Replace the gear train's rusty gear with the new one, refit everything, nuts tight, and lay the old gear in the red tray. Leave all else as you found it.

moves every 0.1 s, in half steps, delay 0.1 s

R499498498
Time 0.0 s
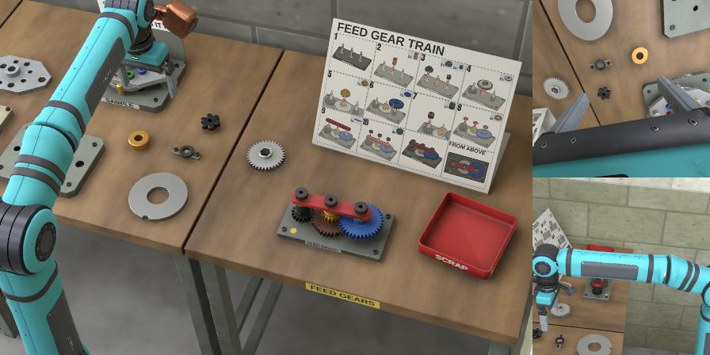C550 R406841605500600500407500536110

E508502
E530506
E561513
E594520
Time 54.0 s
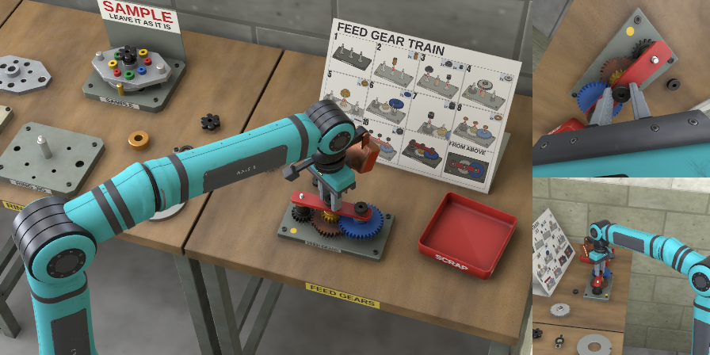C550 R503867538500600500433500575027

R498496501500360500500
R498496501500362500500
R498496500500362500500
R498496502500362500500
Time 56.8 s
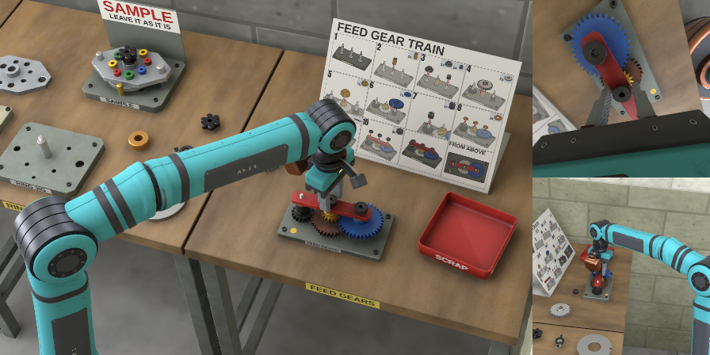C550 R504867539500600500431500427035

R497498498501638498500
R496496498500638500500
R498496500500638500500
R498496500500638500500
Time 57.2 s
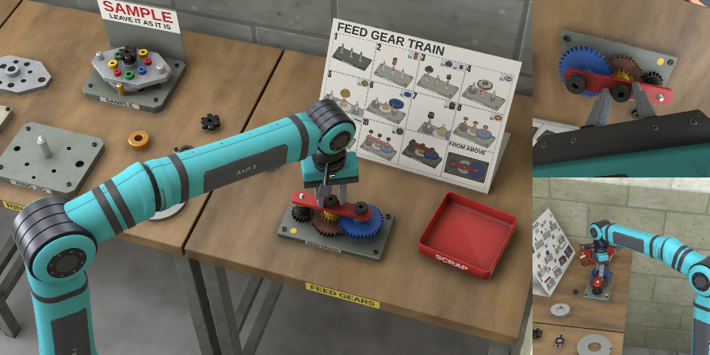C550 R504867539500600500400500502035

R498498499500638500500
R497498499500638500500
R496498498500638500500
R497496500498638499500
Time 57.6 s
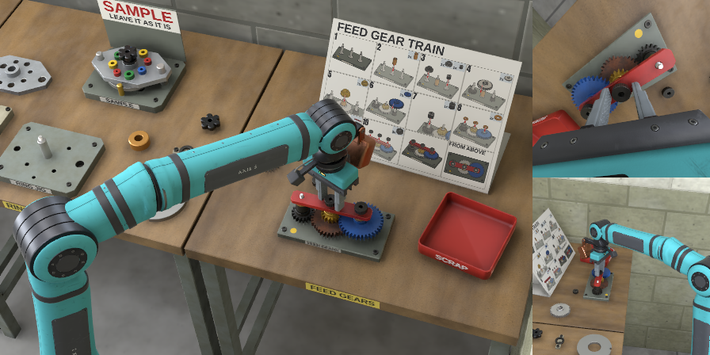C550 R504867539499600500435500576035

R498496499499638497500
R498496499499638498500
R496498498500638500500
R498498498500640500500
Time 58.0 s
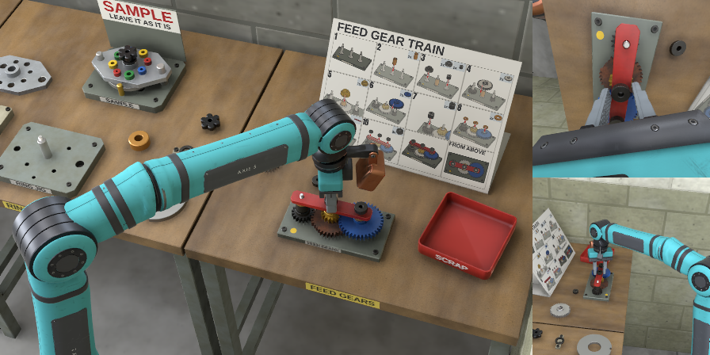C550 R504867539500600500512500599035

R497498499500640500500
R497496499500638500500
R497496500500638500500
R498496499500638500500
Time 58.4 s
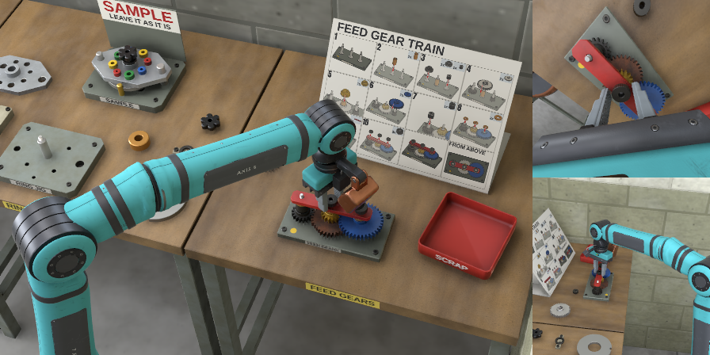C550 R504867539500600500582500557035

R498498499500638500500
R498498500500638500500
R498498500500638500500
R498498499500630500500
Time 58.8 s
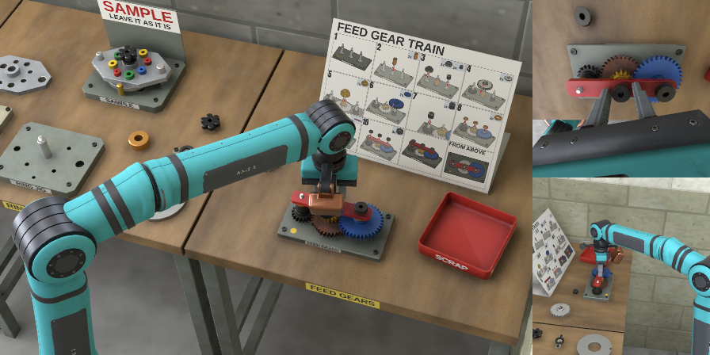C550 R504867539500600500597500477035

R497498499500592500500
R497496500500548500500
hold
R499496499500502500489
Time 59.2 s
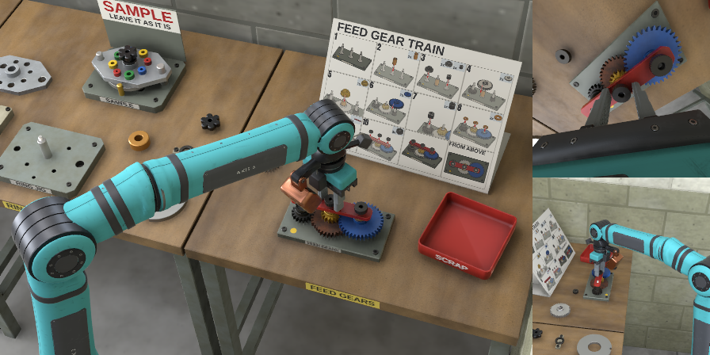C550 R503867539501600500567500426035

hold
hold
hold
R496498499501492501500
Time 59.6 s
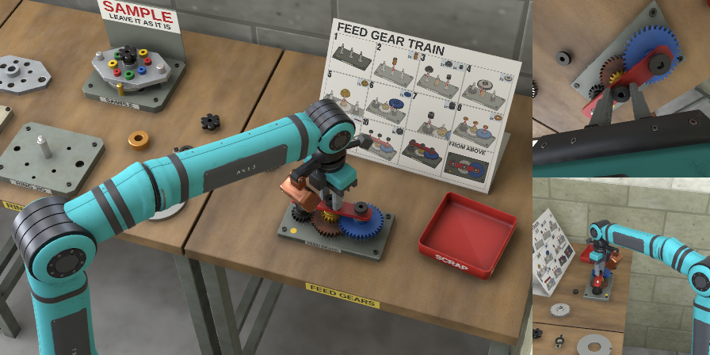C550 R504867539500600500566500425027

R496498499501454501495
R496498499500410500500
R497498500500376500500
R497498500500364500500
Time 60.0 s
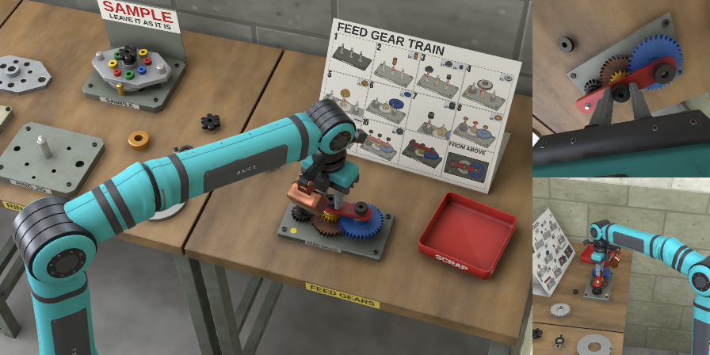C550 R504867539500600500587500450027

R497498499500362500500
R498498498500362500500
R498498498500362500500
R498498500500362500500
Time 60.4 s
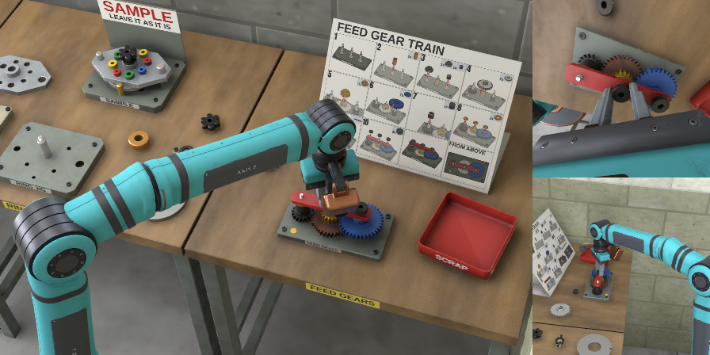C550 R504867539500600500595500531027

R498498499500362500500
R498496499500360500500
R499496499501360499500
R499496498502362499500
